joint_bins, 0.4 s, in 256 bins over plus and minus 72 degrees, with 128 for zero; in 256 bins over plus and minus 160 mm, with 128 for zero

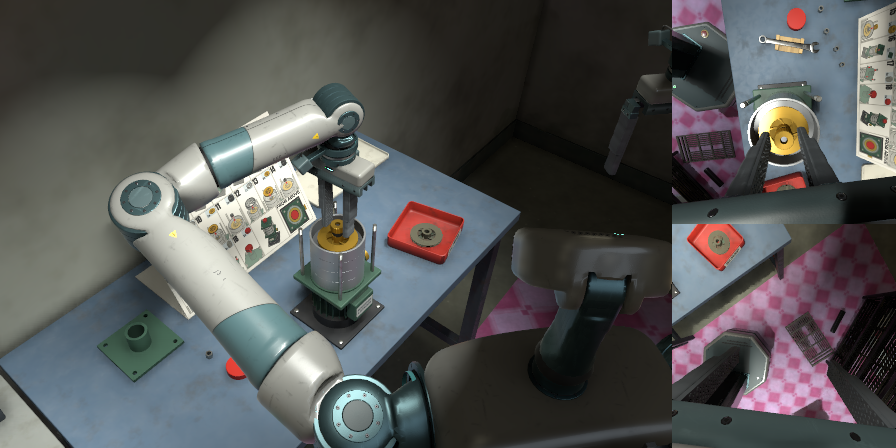R joints 147 55 -114 108 -53 104 -130, 455 -345 418, 1 0 -100, 0 -100 0, 128. L joints 107 41 -86 111 -72 99 -154, 534 194 266, 0 0 -100, 71 70 0, 39. Torso joints 618. Base. Camera -313 318 1088, 71 -10 -69, -14 -99 0

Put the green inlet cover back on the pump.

128 128 128 128 128 128 128 255 131 128 129 126 131 130 134 78 128 128 128 128
